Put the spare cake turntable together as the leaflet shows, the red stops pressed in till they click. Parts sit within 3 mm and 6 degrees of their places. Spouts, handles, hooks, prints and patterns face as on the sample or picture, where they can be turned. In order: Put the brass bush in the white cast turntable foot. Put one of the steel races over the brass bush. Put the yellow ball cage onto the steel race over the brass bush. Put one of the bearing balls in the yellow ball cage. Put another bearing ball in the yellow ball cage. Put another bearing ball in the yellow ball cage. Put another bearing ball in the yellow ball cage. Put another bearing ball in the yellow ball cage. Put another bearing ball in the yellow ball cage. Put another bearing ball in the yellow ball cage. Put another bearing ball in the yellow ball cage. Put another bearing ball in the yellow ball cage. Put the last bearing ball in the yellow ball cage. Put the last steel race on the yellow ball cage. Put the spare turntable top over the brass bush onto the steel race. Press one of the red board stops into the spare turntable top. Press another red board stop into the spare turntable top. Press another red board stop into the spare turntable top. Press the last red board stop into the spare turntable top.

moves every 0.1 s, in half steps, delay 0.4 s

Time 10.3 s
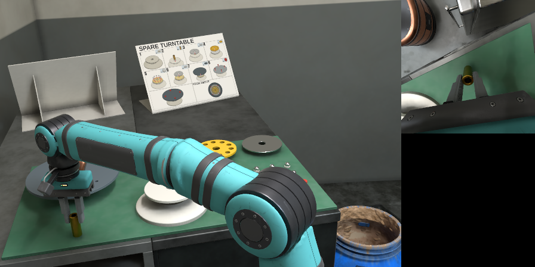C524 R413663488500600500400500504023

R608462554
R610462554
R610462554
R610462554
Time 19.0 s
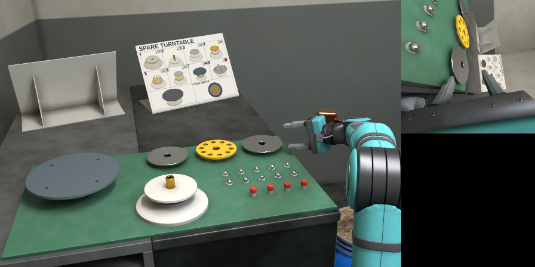C524 R562659589420525554479403514062

hold
hold
R496506500
R489514505
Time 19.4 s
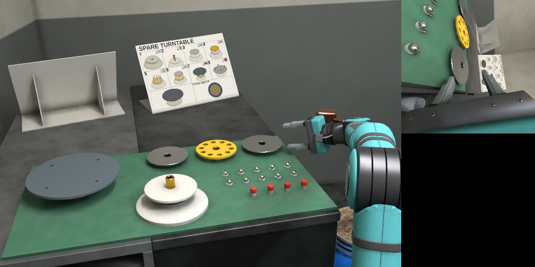C524 R561659589420525554479403514062

R481526512
R476528515
R475522516
R473510514
R473500514
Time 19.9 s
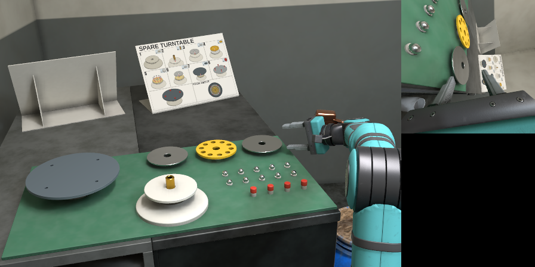C524 R560661590420525554479403514062

R477496512
hold
R494496501
hold
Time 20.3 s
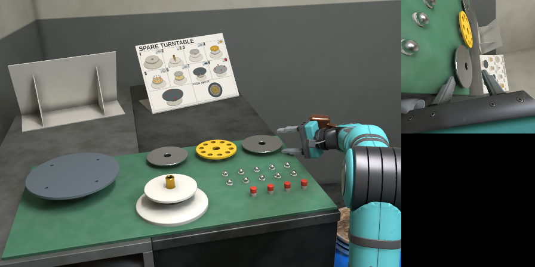C524 R556665593420525554479403514062

R499496498500500500460
R499496498500500500460
R499496498500500500460
R498496497502500499460
hold
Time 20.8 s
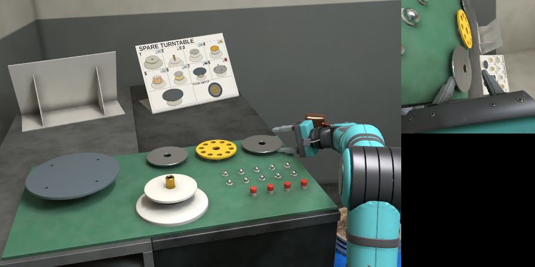C524 R553665594420525554479403514062

hold
hold
hold
hold
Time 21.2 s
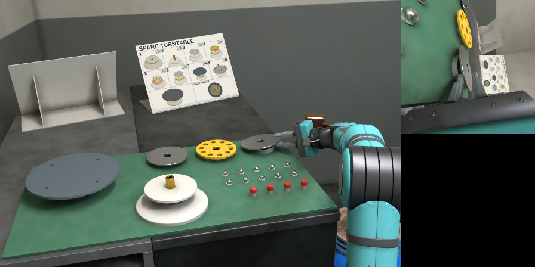C524 R553665594420525554479403514004

hold
R500484497
R498472494
R483458478501500502500
R466454458504500505500
R448458436506500508500
R437468425506500508500
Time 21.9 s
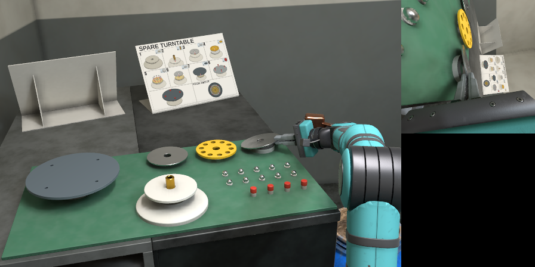C524 R553664594420526554478403514004

R430476417506500508500
R429478414506498508500
R428480414506498508500
R429482413506498508500
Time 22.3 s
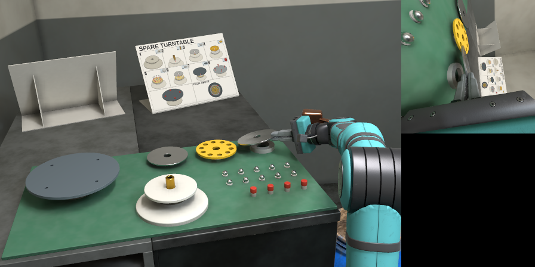C524 R548658587420524555480403513004

R429482413503500508500
R429480413505500506500
R429480413505500507500
R430480415506500508500
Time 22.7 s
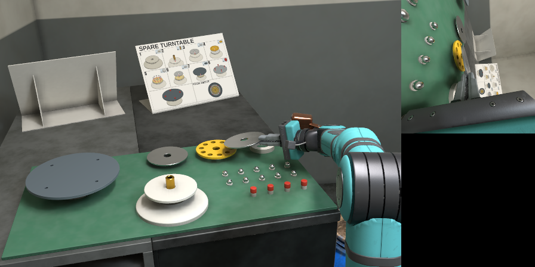C524 R535655573419519555484402510004

R429482413506498508500
R429482416506498508500
R428480413506498508500
R429480415505500507500
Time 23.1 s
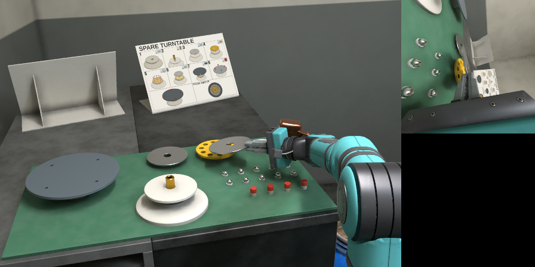C524 R522652557418515556488401508004

R430480412505500507500
R429480413504500507500
R431480414506500508500
R431482414506498508500
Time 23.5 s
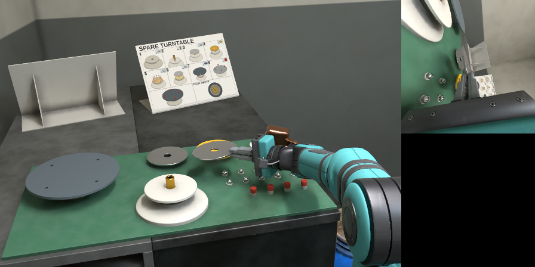C524 R511650544418511556491401506004

R432482415506498508500
R432486416506498508500
R436492420504500507500
R441500427504500507500
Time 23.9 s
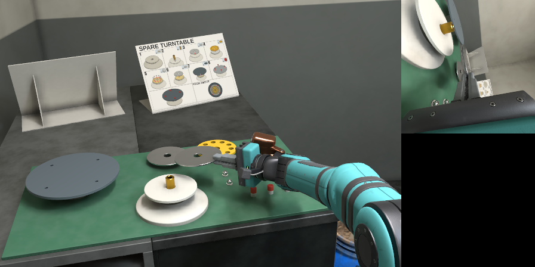C524 R497647528418506557495400503004

R459512448
R477518470
R492516488
hold
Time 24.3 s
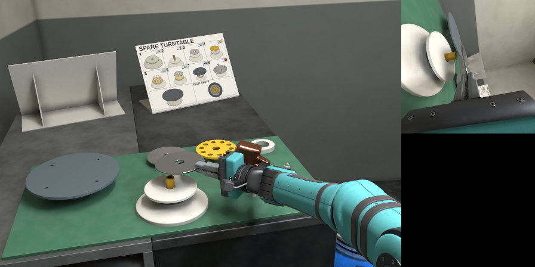C524 R486646514418502557498400501004

hold
hold
R502494499502500503500
hold
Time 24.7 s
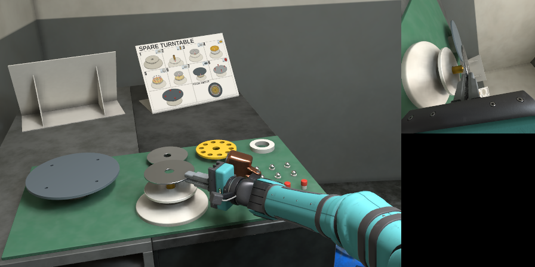C524 R482649510417502556499400501004

R503500498
R503508498
R503514498
R502516499
R502514499500500500500
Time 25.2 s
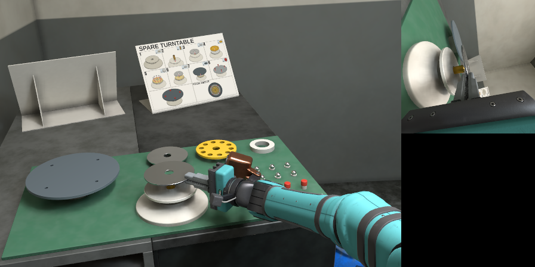C524 R483649510417501556499400501004

R502516499498500497500
R502516499496500493500
R502514499494500492500
R502508499
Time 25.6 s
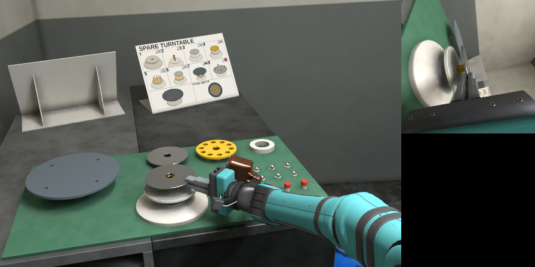C524 R483653510417501556499400501004

hold
hold
hold
hold
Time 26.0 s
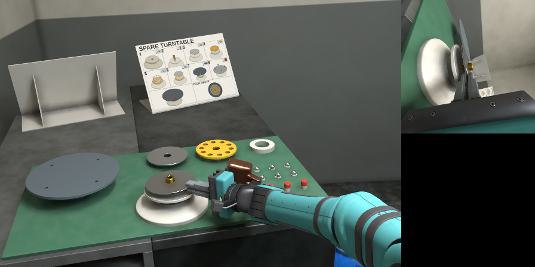C524 R483656510417508556494400505004

hold
hold
R504494499
hold
hold
R503494498503502501500
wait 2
R503496498500500500510
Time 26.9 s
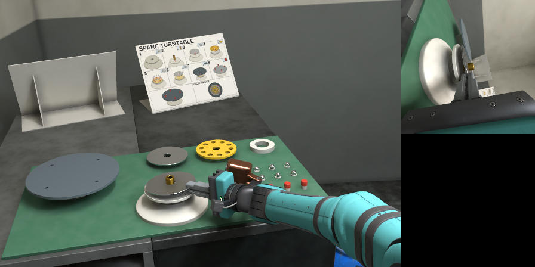C524 R483656510417508555493400505004

R504496499500500500506
hold
R502498499
R504498495
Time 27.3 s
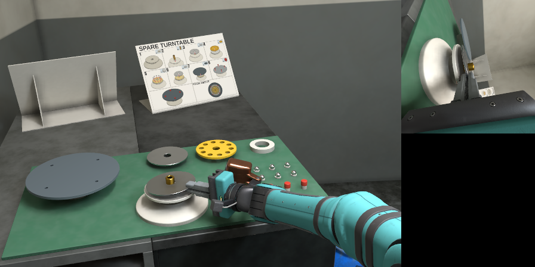C524 R483656510417509556493400505014

R510498490
R519496485
R526494482
R532486487
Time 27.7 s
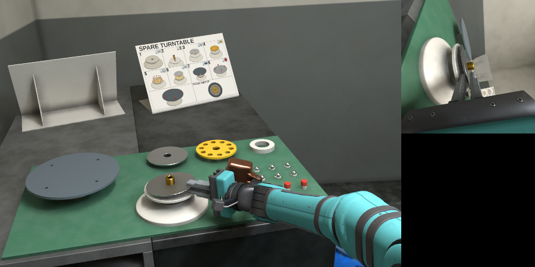C524 R483656511417509556492400505010

R539474504499500498500
R545472537498498497540
R549480575497494495540
R552494607497492495540
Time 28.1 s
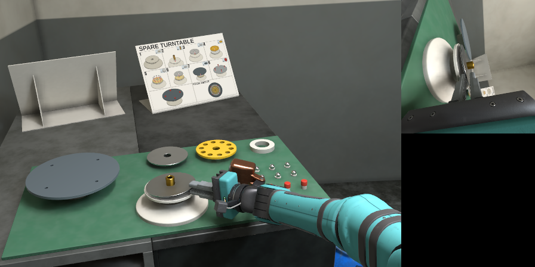C524 R487655508417509556493400505010

R554502623497492495530
R555502624497492495500
R553502623499492494500
R554502624496494493500
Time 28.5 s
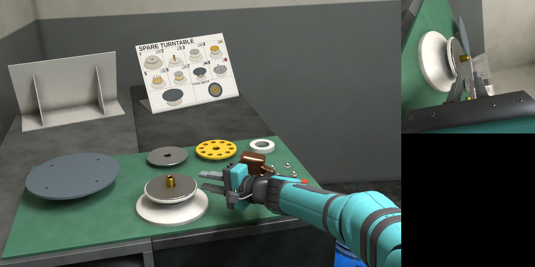C524 R494652516417511554491401506046

R553504624496494493500
R553504624497494495500
R555504623499492494500
R554504623497492495500
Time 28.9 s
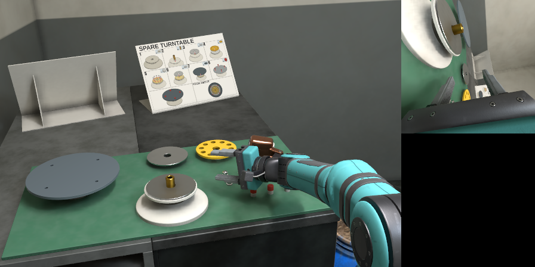C524 R503653538414515549487401507065

R553502622496492493500
R550506616497494495500
R546508606497494495500
R537514584498496496500
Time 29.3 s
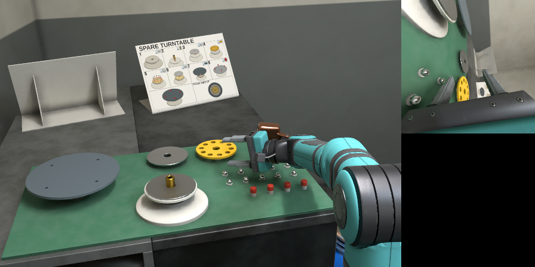C524 R513654560413520545482402509065

R524520555
R510518524
R502510506
hold
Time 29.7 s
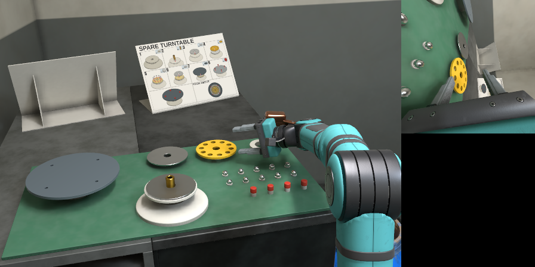C524 R522656580412524540478403510065

R499498498
hold
hold
hold
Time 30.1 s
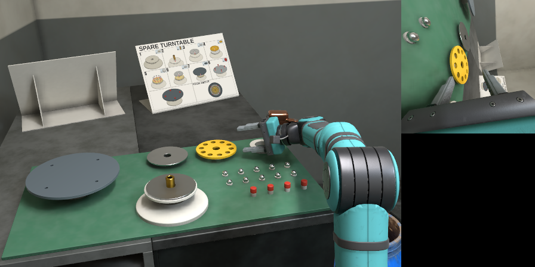C524 R524659585412525540478403510065

hold
R497496497
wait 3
R493506499
R487516501
R478526505
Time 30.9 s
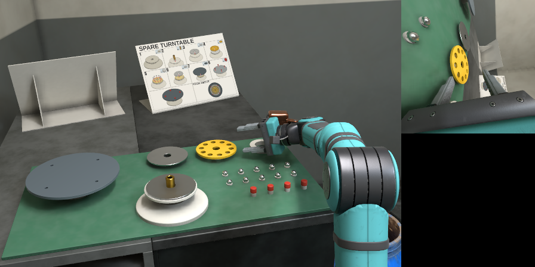C524 R524659586412525540478403510065

R473530509
R470522511
R470512511
R473500509
R477496507
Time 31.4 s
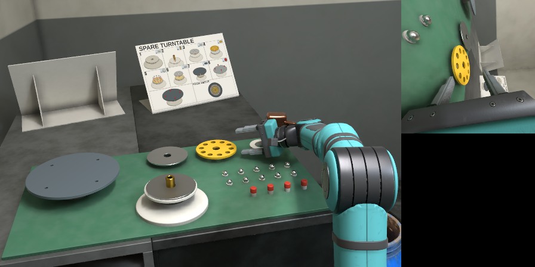C524 R521662586412525540478403510065

R484496504
hold
hold
R498496496500500500460
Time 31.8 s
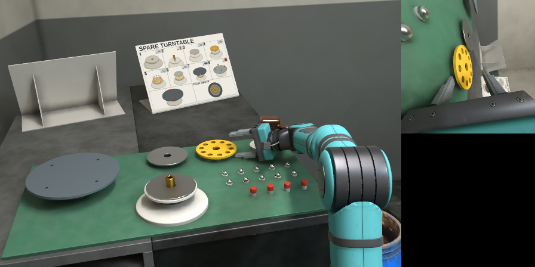C524 R516665589412525540478403510065

R498496496500500500460
R498496496500500500460
R499496498500500500460
R499496498500500500476
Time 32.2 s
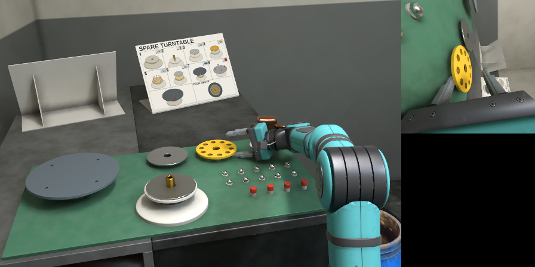C524 R515665589412525540478403510065

hold
hold
hold
R498486494
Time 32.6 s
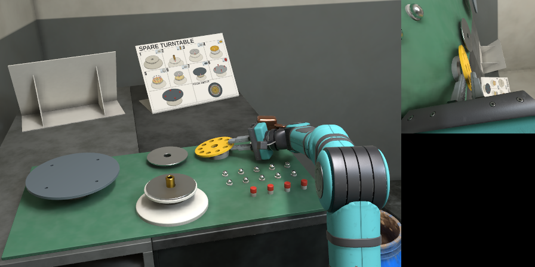C524 R515665589412525540478403511006

R495476487
R484468461503500501500
R473466433504500505500
R461464406505500507500
R456464388504500509500
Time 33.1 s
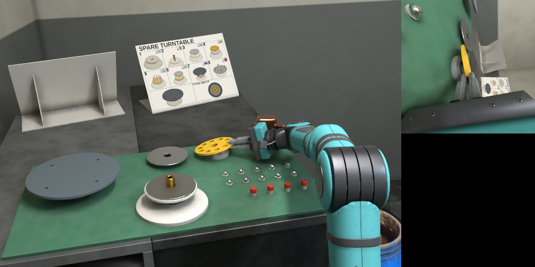C524 R515663588412525540478403511006

R451464382504498509500
R451466380504498509500
R451466380504498509500
R452466379504498509500
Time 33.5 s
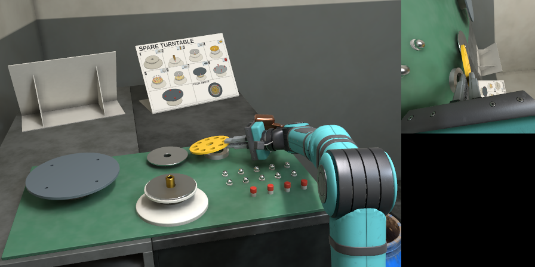C524 R509658575411521541481402509006

R451464377505500511500
R452464379505500511500
R450464380505500511500
R452466379504498509500
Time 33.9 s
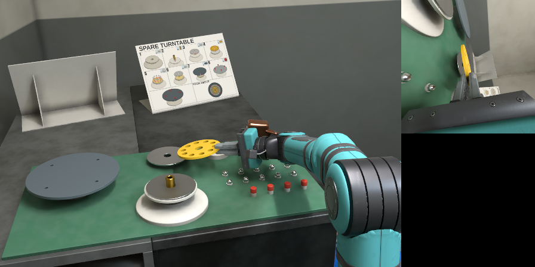C524 R501652555410515540486401506006

R451468382504498509500
R455474384504498509500
R460492397504500509500
R466512414
